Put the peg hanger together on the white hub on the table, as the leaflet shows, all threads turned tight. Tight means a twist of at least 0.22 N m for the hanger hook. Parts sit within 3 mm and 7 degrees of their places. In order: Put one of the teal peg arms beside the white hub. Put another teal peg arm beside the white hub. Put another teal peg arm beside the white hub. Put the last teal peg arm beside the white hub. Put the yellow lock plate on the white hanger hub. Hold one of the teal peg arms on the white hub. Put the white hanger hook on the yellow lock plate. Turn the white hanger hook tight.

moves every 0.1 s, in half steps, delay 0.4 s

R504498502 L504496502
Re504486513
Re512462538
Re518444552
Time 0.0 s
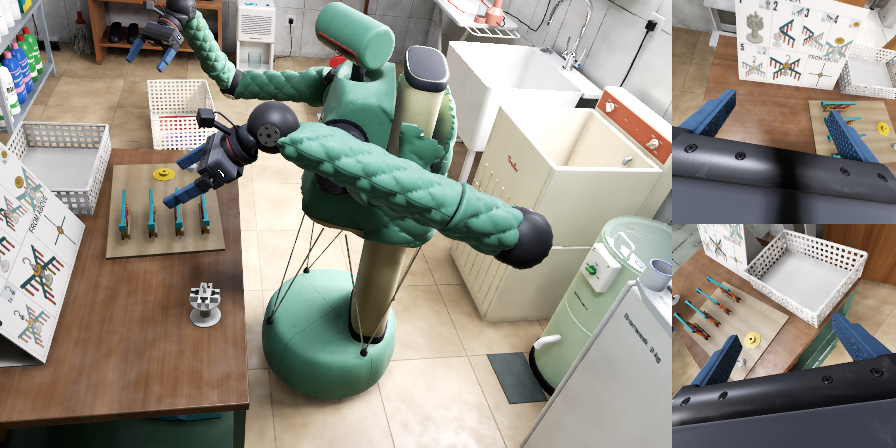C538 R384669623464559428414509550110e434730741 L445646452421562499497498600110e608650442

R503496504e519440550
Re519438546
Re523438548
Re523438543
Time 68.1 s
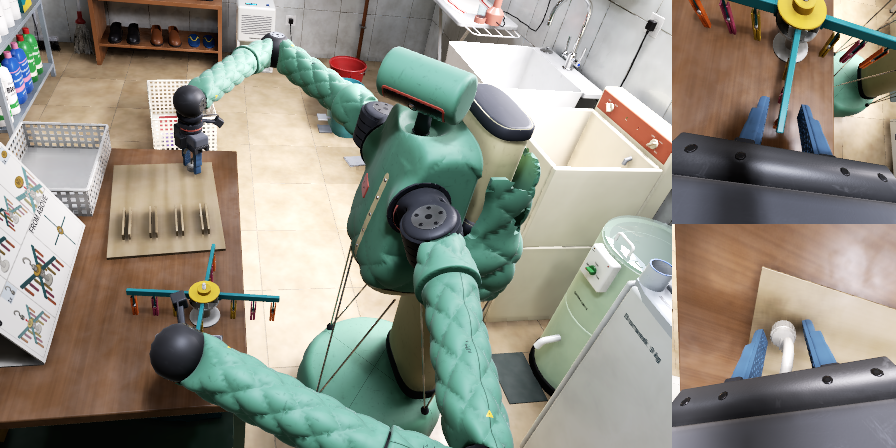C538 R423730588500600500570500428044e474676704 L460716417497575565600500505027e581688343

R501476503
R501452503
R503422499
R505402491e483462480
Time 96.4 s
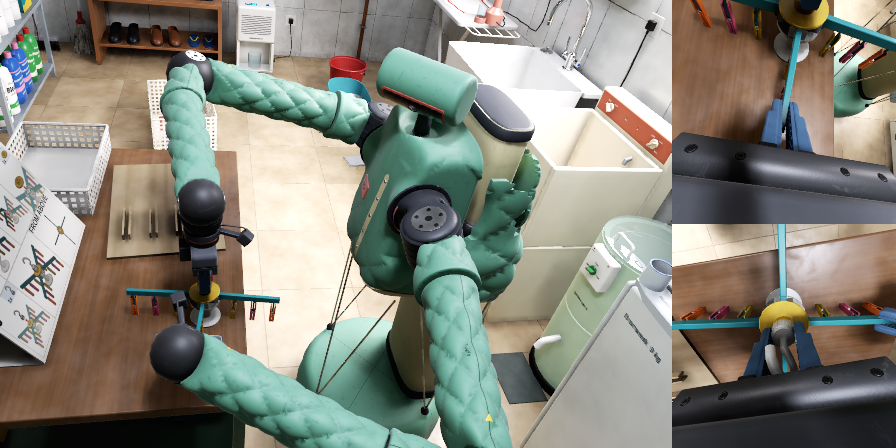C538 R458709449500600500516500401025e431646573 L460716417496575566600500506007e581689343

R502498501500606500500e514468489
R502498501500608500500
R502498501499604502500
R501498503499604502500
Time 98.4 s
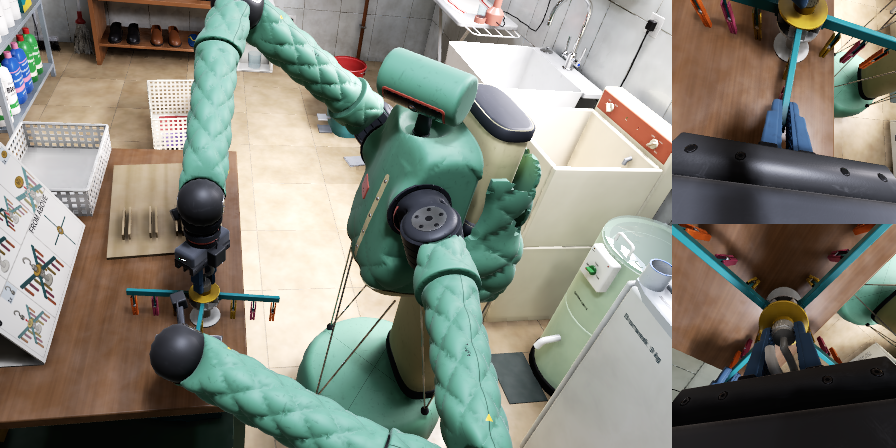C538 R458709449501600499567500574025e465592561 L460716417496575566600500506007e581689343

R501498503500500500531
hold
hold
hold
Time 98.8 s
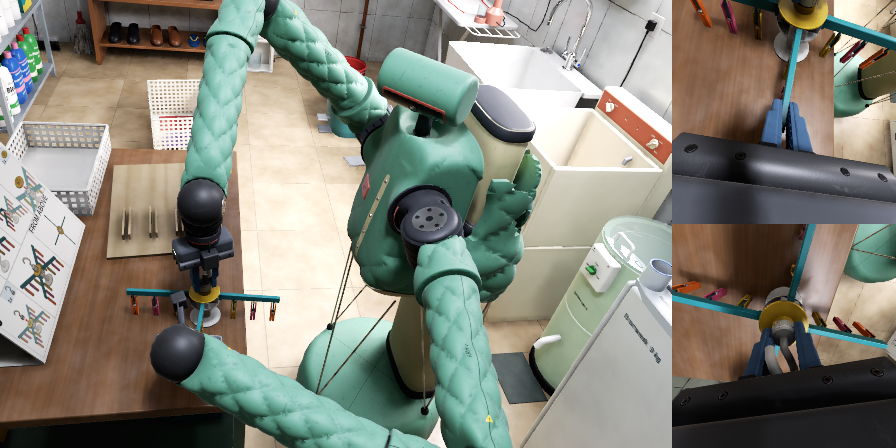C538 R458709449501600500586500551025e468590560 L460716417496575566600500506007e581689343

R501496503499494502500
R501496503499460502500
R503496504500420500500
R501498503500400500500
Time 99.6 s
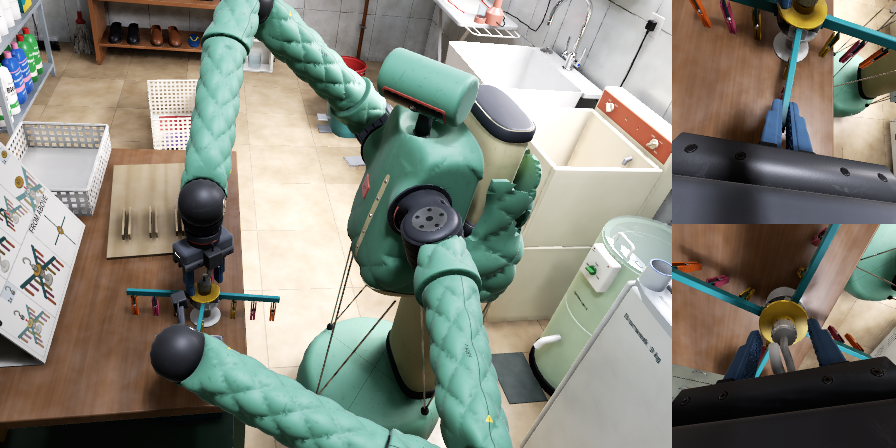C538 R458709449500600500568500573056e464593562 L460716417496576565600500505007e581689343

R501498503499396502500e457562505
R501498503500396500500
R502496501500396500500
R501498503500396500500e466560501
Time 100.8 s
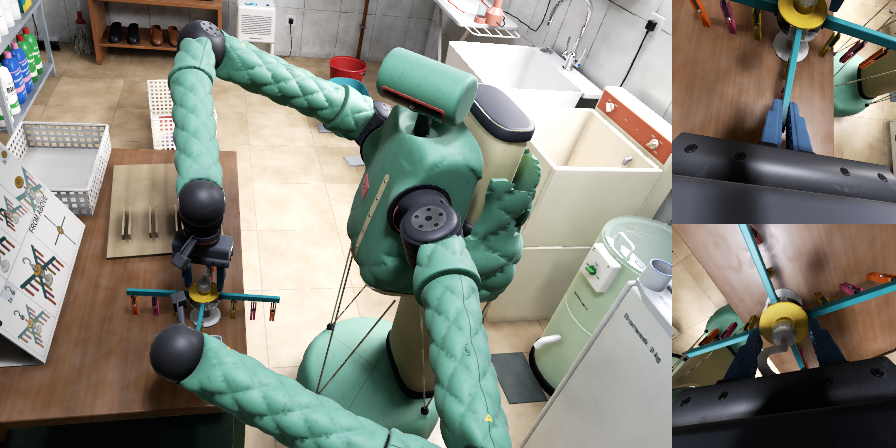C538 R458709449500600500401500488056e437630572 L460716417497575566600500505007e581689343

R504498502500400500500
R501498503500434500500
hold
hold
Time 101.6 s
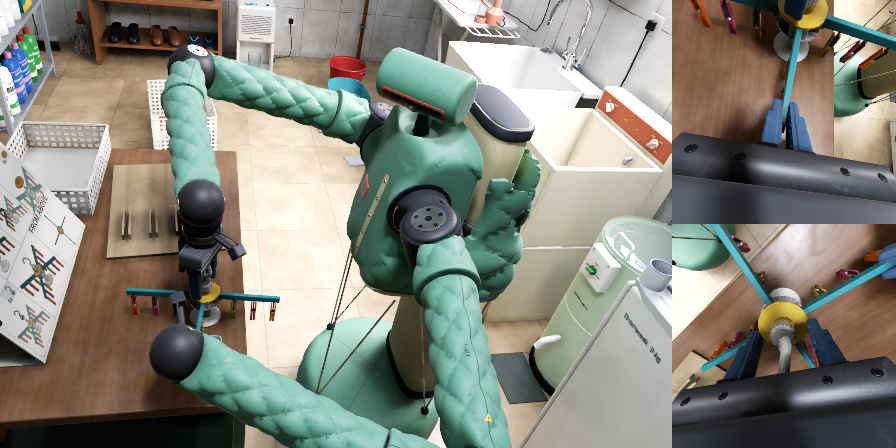C538 R458709449500600500473500404056e432643573 L460716417497575566600500505007e581689343

hold
hold
hold
R502496501500500500460
R502496501500500500460
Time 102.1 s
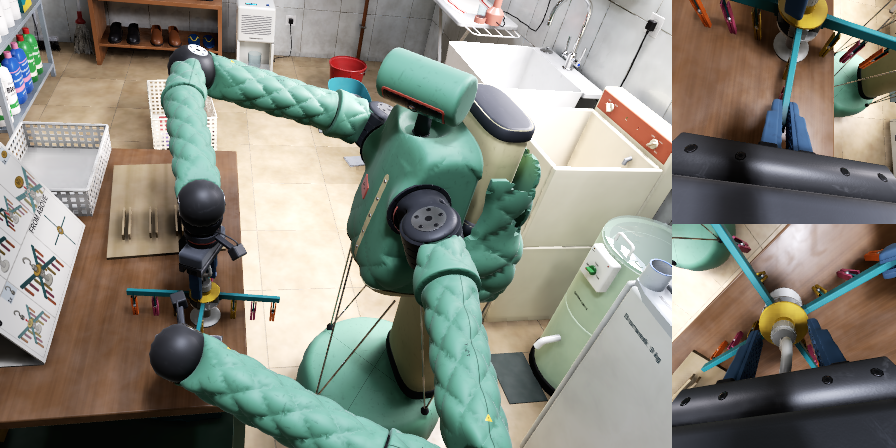C538 R458709450500600500473500404056e432643573 L460716417497575565600500505007e581689343

R501498503500500500460
R501498503500500500465
hold
hold
R501498503499518502500e503496490
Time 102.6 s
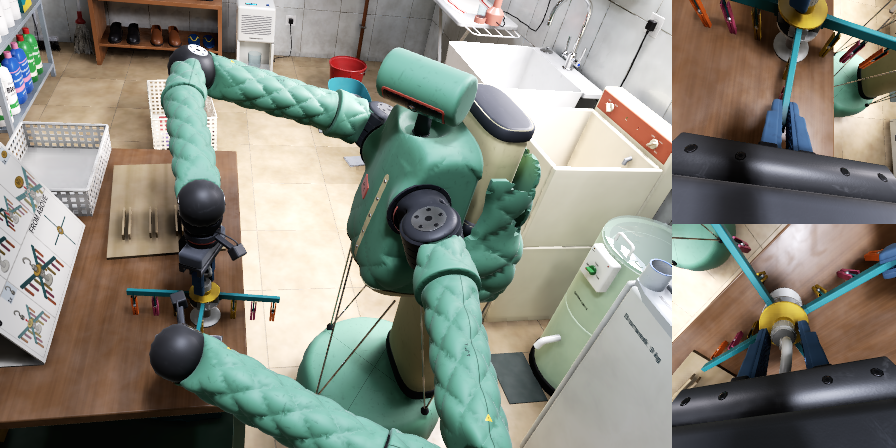C538 R458709450500600500473500404025e432643573 L460716417497575566600500505007e581689343

R501498503499560502500
R503498504500592500500
R502498501500604500500e514468489
R502498501500606500500
R501498503500606500500
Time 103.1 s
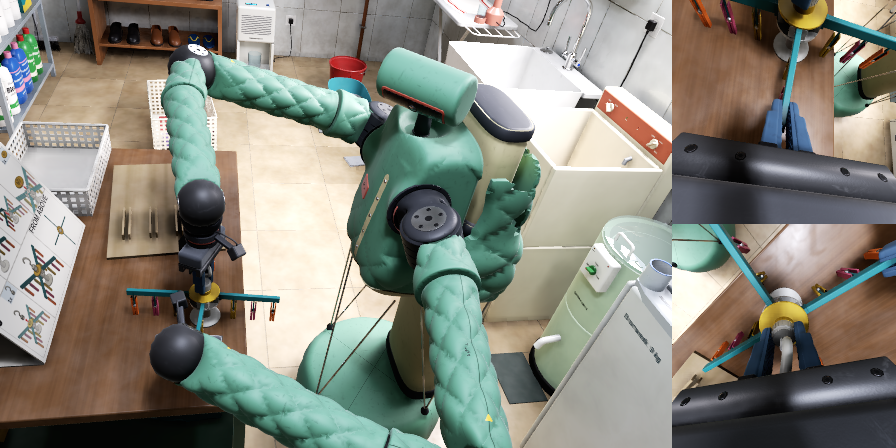C538 R458709450500600500462500407025e432640573 L460716417496575566600500506007e581688343

R501498503499606502500e518464487
R501498503499608502500
R501498503500606500500
R501498503500604500500e523460481
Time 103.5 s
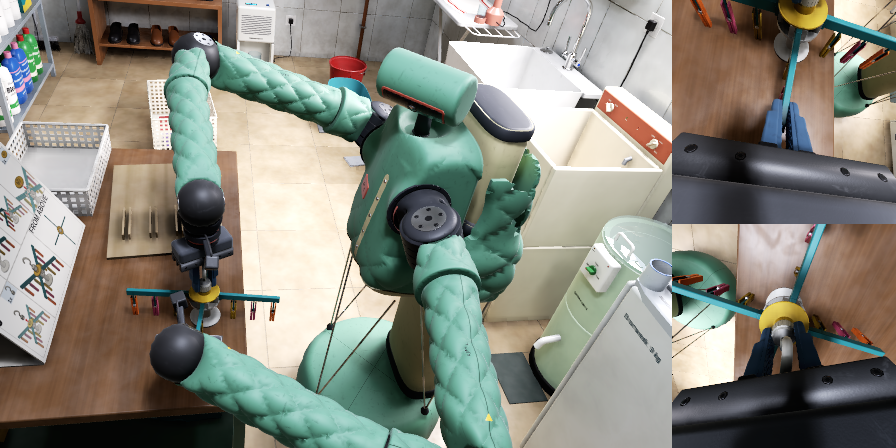C538 R458709450500600500413500451025e435634573 L460716417496575565600500506007e581689343

R501498503500606500500
R501498503500608500500
R501498503500604500500
R501498503500606500500e537454472
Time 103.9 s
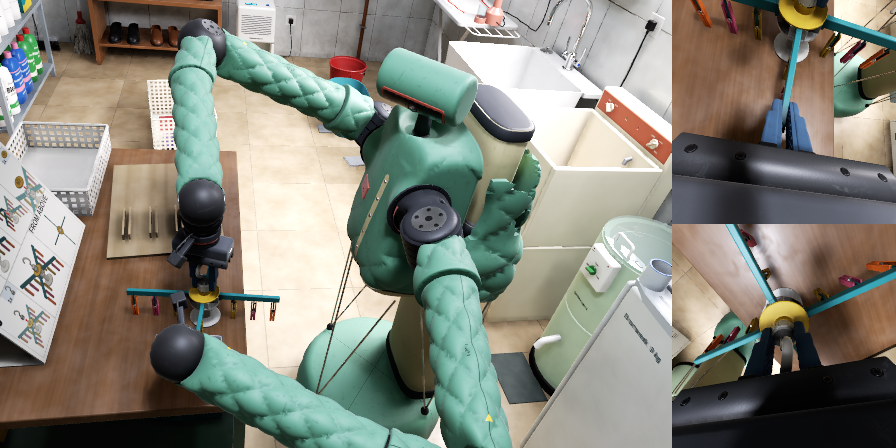C538 R458709450501600500406501535025e441622572 L460716417496575566600500506007e581689343

R501498503502606501500
R501498503502606501500
R501498503500606500500
R501498503500604500500
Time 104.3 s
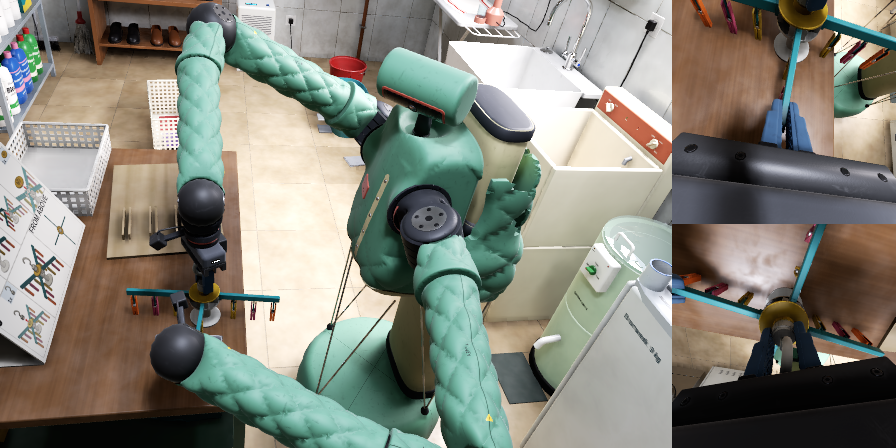C538 R458709450501600500451501587025e445614570 L460716417496575566600500506007e581688343

R501498503502606501500
R502498501502606501500
R501498503500588500500
R501498503500546500500
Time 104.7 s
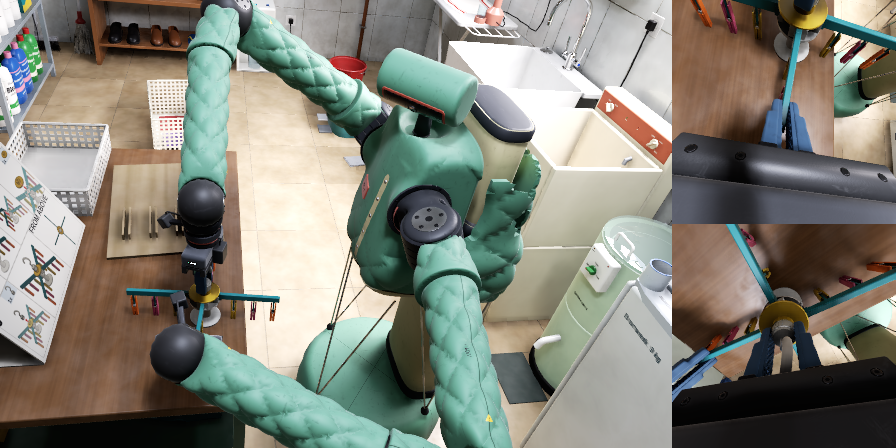C538 R458709450501600500526500597025e455602566 L460716417496575566600500506007e581689343

hold
hold
hold
hold
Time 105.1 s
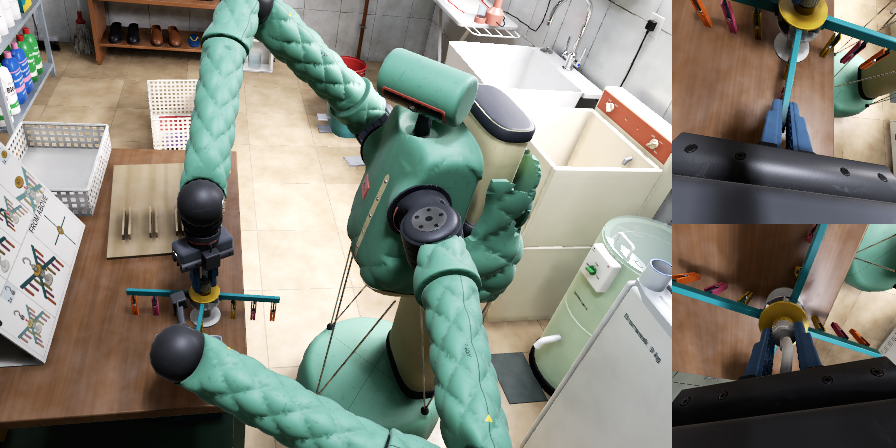C538 R458709450500600500586500551025e467591560 L460716417496575565600500506007e581689343

hold
R501498503499500502531
hold
R501498503500500500500
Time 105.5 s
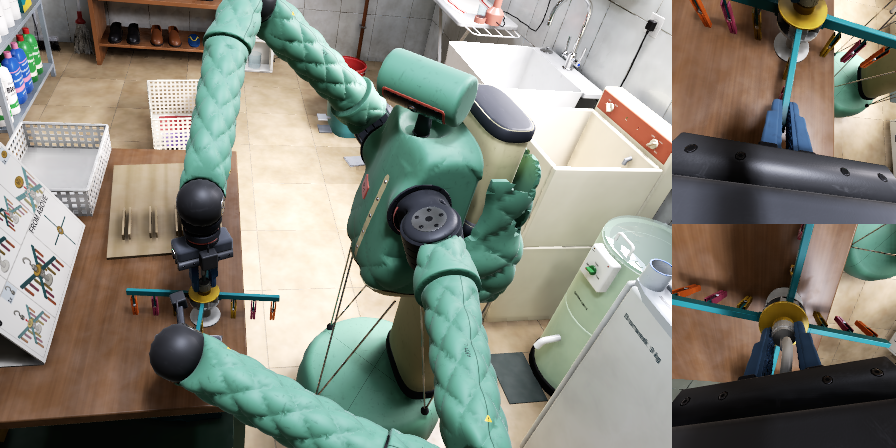C538 R458709450501600500587500549025e467591560 L460716417496575566600500505007e581689343

hold
R504496502500482500500
R504496502500442500500
R503498504500408500500
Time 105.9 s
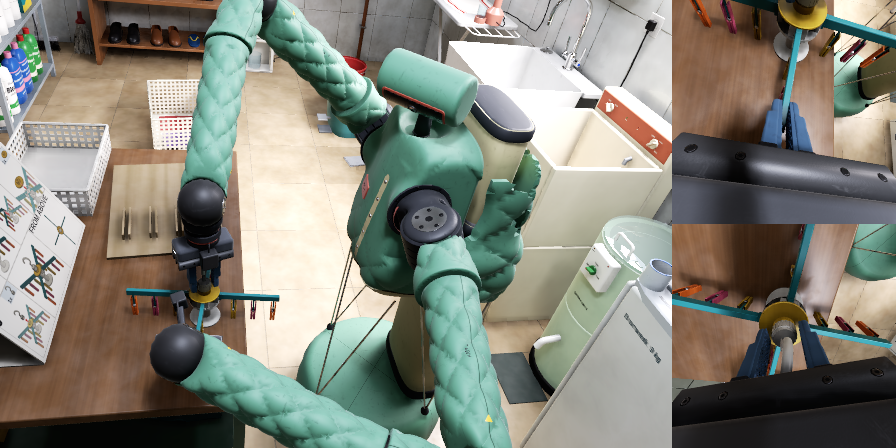C538 R458709450500600499587501549046e468590560 L460716417496576565600500505007e581689343

R500498504500398500500
R501498503500394500500
R502496501500394500500
R504498502500392500500e452564507
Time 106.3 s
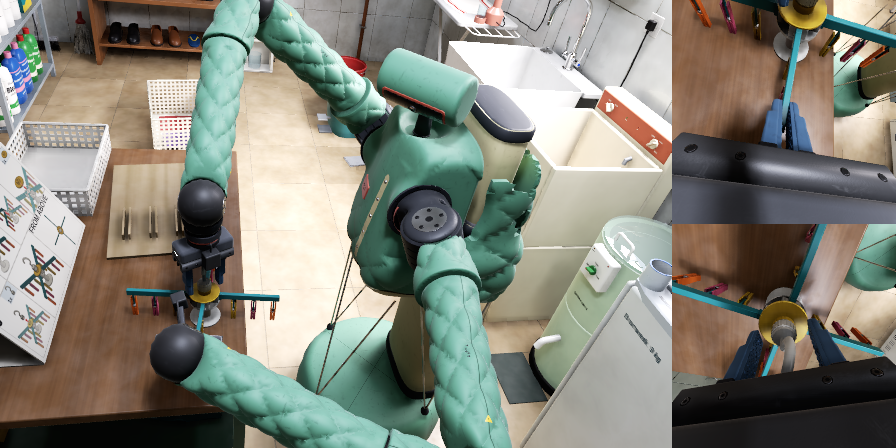C538 R458709449500600500576500565056e464593562 L460716417496576565600500505007e581689343

R501498503499394502500
R503498504499392502500
R504498502500396500500
R502498501500394500500
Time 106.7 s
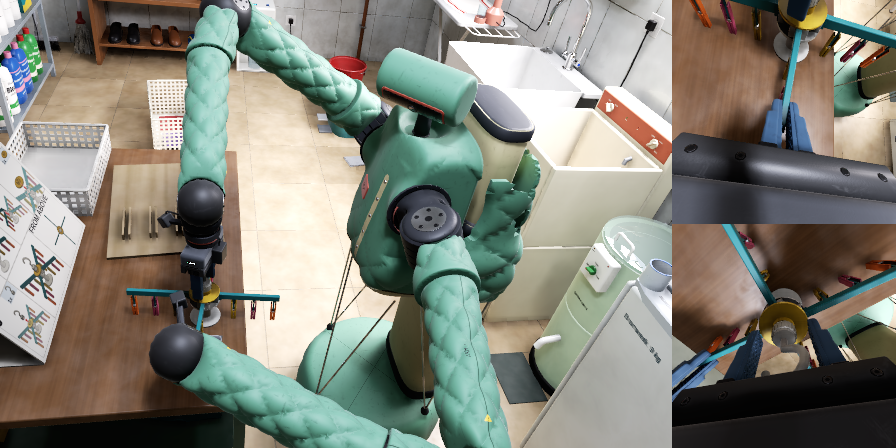C538 R458709450500600500509500600056e452605567 L460716417497576565600500505007e581689343

R501498503500392500500e467560499
R501498503500410500500
R504496502500452500500
hold
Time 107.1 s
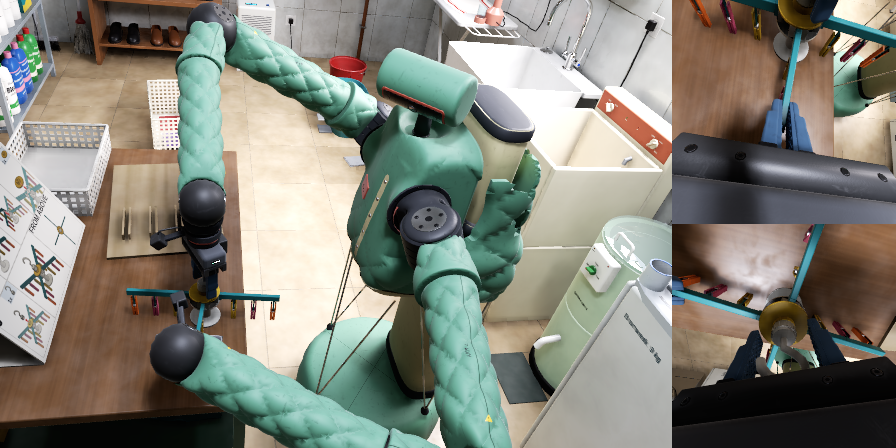C538 R458709450500600500436500577056e444617570 L460716417497576565600500505007e581689343

hold
hold
hold
R501496503500500500493 L501496503500500500504
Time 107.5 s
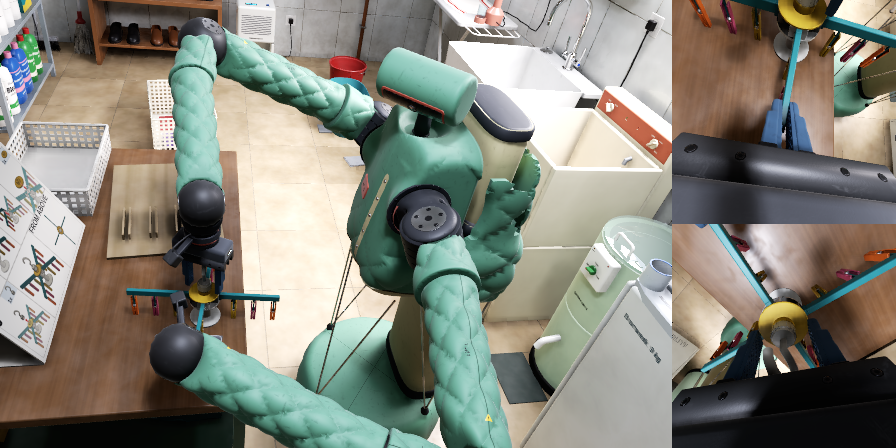C538 R458709450500600500403500525056e439625572 L460716417497575565600500505007e581688343

hold
R501498503
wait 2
R501496503500500500493
hold
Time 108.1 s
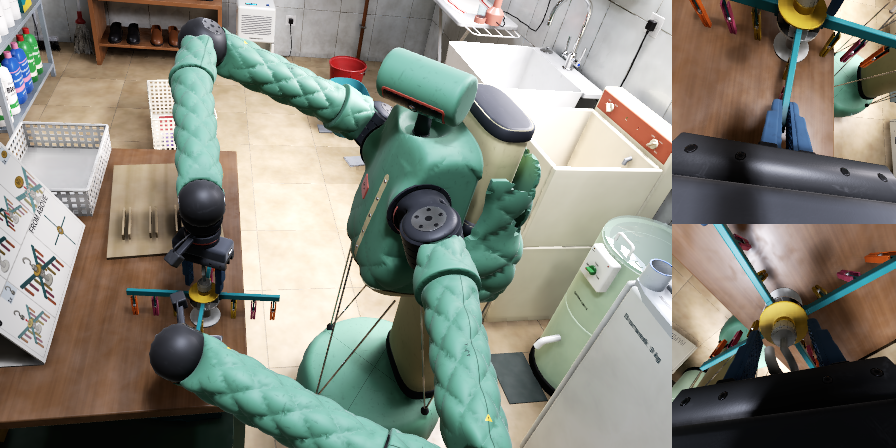C538 R458709450500600500403500525056e439625572 L460716417497576565600500505007e581689343

R502496501498500499493
hold
R503498504500500500493
hold
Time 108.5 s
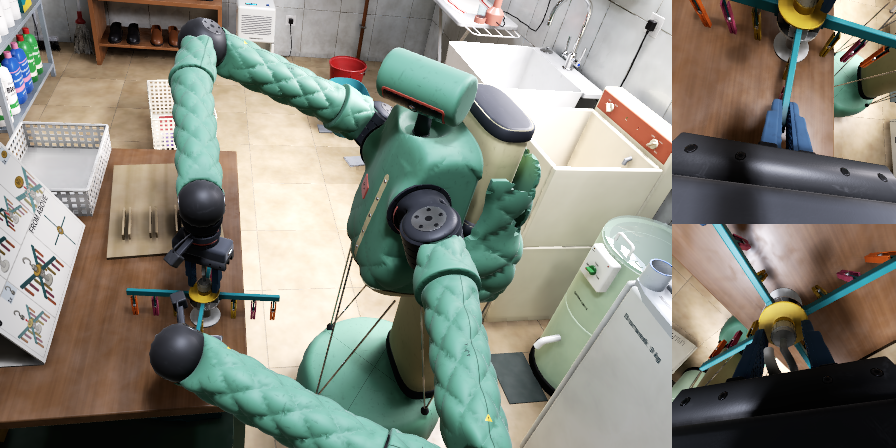C538 R458709450500600500403500525042e439625572 L460716417497576565600500505007e581689343

R501496503499500502493
hold
hold
R502496501500514500500
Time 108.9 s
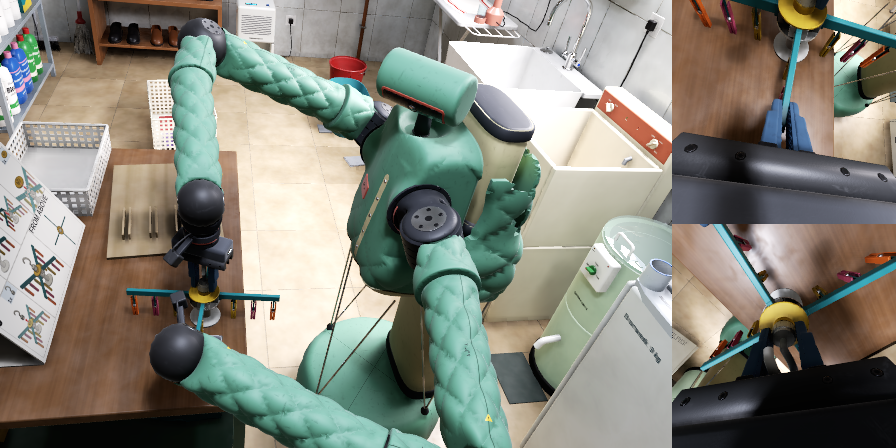C538 R458709450500600500403500525028e439625572 L460716417497576565600500505007e581689343

R502496501500548500493
R502496501500578500504e518472482
R503496504500590500500
R503496504500588500500
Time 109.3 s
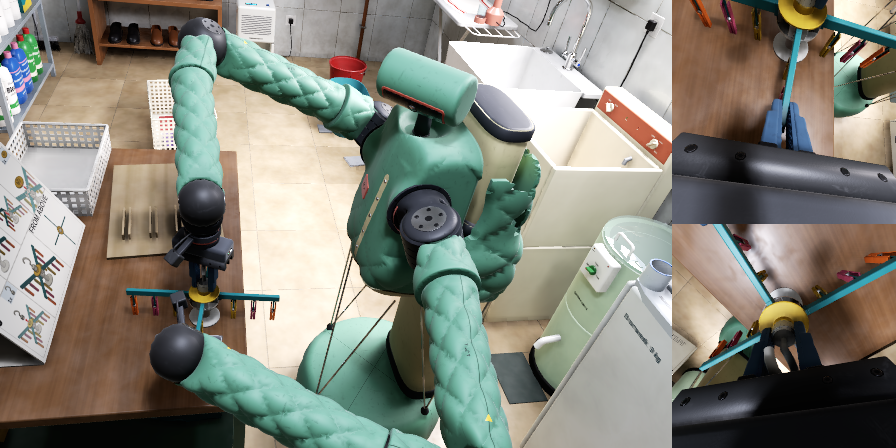C538 R458709450500600500403500525025e439625572 L460716417496575566600500506007e581689343

R501498503500588500500
R499496502500586500500e529462474
R501496503500584500500
R501496503500574500500
